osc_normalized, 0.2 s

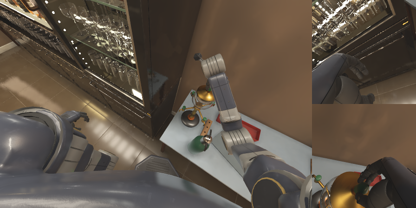R 544 -193 442, 1 0 -100, 65 -76 1, 17, tips 16 30 123, 24 62 125, 5 62 124, -10 43 56, -22 41 51. L 233 462 325, 0 0 -100, -98 20 -1, 41, tips 15 -19 124, 24 -75 126, 6 -74 126, -10 -40 66, -21 -39 59. Base. Head 12 60. Camera 98 16 936, 49 10 -86, 21 -98 0

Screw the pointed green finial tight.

[0.000, 0.000, 0.000, -0.003, -0.004, -0.009, 0.95, -0.004, -0.014, 0.006, 0.000, 0.000, 0.000, -0.004, 0.006, 0.001, 0.000, 0.000, 0.000, 0.000, 0.000, 0.000, -0.002, -0.001, 0.001, 0.000, 0.000, 0.000, 0.15, 0.000, 0.000, 0.000, 0.000, 0.000, 0.000, 0.000, 0.000, 0.000, 0.000, 0.000, 0.000, 0.000, 0.000, 0.000, 0.000, 0.000, 0.000, 0.000, 0.000]
